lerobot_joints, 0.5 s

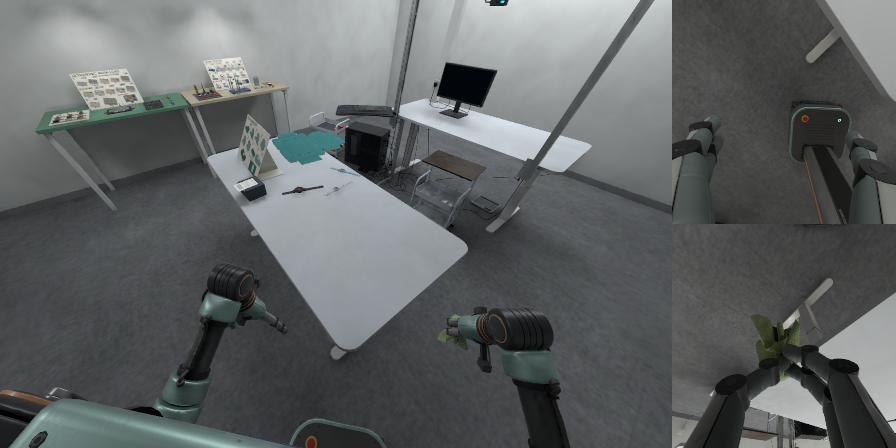R joints -10 17 128 14 -97 -79, 417 -280 163, 34 0 -94, 0 100 0, 0, tips 0 -2 145, 12 6 145, -12 7 148. L joints -8 13 124 14 -115 98, 352 274 135, 0 0 -100, 0 -100 0, 126, tips 0 75 145, 12 -74 147, -12 -74 147. Torso joints 777. Base. Head 9 44. Camera 131 13 792, 71 11 -70, 16 -99 0
{"right_j1.pos": -10.1, "right_j2.pos": 16.6, "right_j3.pos": 128.3, "right_j4.pos": 14.5, "right_j5.pos": -96.8, "right_j6.pos": -79.5, "right_grip.pos": 0, "right_thumb_x.pos": 0.0, "right_thumb_y.pos": -1.9, "right_thumb_z.pos": 145.2, "right_index_x.pos": 11.5, "right_index_y.pos": 6.5, "right_index_z.pos": 144.9, "right_middle_x.pos": -11.5, "right_middle_y.pos": 7.2, "right_middle_z.pos": 147.5, "left_j1.pos": -8.1, "left_j2.pos": 12.6, "left_j3.pos": 124.0, "left_j4.pos": 13.9, "left_j5.pos": -115.0, "left_j6.pos": 97.8, "left_grip.pos": 100, "left_thumb_x.pos": 0.0, "left_thumb_y.pos": 75.1, "left_thumb_z.pos": 145.4, "left_index_x.pos": 11.5, "left_index_y.pos": -74.1, "left_index_z.pos": 146.5, "left_middle_x.pos": -11.5, "left_middle_y.pos": -74.1, "left_middle_z.pos": 146.5, "t1.pos": 776.5, "forward.pos": 0.0, "left.pos": 0.0, "turn_left.pos": 0.0, "pan.pos": 9.1, "tilt.pos": 44.2}

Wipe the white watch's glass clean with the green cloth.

{"right_j1.pos": -10.1, "right_j2.pos": 16.1, "right_j3.pos": 128.4, "right_j4.pos": 14.1, "right_j5.pos": -97.1, "right_j6.pos": -79.8, "right_grip.pos": 0, "right_thumb_x.pos": 0.0, "right_thumb_y.pos": 29.8, "right_thumb_z.pos": 121.4, "right_index_x.pos": 11.5, "right_index_y.pos": -15.7, "right_index_z.pos": 132.6, "right_middle_x.pos": -11.5, "right_middle_y.pos": -22.1, "right_middle_z.pos": 130.0, "left_j1.pos": -8.2, "left_j2.pos": 13.1, "left_j3.pos": 123.9, "left_j4.pos": 14.5, "left_j5.pos": -114.8, "left_j6.pos": 98.1, "left_grip.pos": 100, "left_thumb_x.pos": 0.0, "left_thumb_y.pos": 75.2, "left_thumb_z.pos": 145.4, "left_index_x.pos": 11.5, "left_index_y.pos": -74.1, "left_index_z.pos": 146.5, "left_middle_x.pos": -11.5, "left_middle_y.pos": -74.1, "left_middle_z.pos": 146.5, "t1.pos": 776.5, "forward.pos": 66.4, "left.pos": -118.2, "turn_left.pos": 14.8, "pan.pos": 9.1, "tilt.pos": 44.2}
